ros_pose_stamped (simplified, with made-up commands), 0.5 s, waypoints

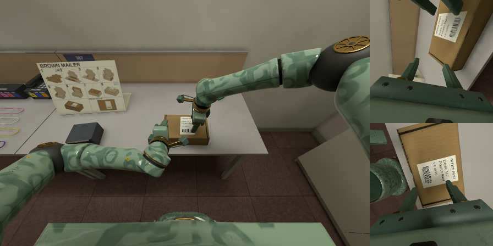R 516 -41 879, 10 17 -98, 100 -3 9, 71. L 464 83 905, 87 -1 -49, -49 1 -87, 60. Base. Head 0 52. Camera 151 0 1344, 62 0 -78, 0 -100 0
right_pose: {position: {x: 0.5159, y: -0.0406, z: 0.8792}, orientation: {x: -0.711, y: -0.696, z: -0.096, w: 0.028}}
right_gripper: {position: 0.0708}
left_pose: {position: {x: 0.4638, y: 0.0833, z: 0.9050}, orientation: {x: -0.606, y: 0.617, z: -0.358, w: 0.353}}
left_gripper: {position: 0.0598}
base: {forward: 0.0000, left: 0.0000, turn_left: 0.000}
head: {pan: -0.001, tilt: 0.901}

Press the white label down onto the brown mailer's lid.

right_pose: {position: {x: 0.4705, y: -0.1475, z: 0.9349}, orientation: {x: -0.711, y: -0.696, z: -0.095, w: 0.029}}
right_gripper: {position: 0.0997}
left_pose: {position: {x: 0.4649, y: 0.1516, z: 0.9329}, orientation: {x: -0.608, y: 0.614, z: -0.356, w: 0.355}}
left_gripper: {position: 0.0997}
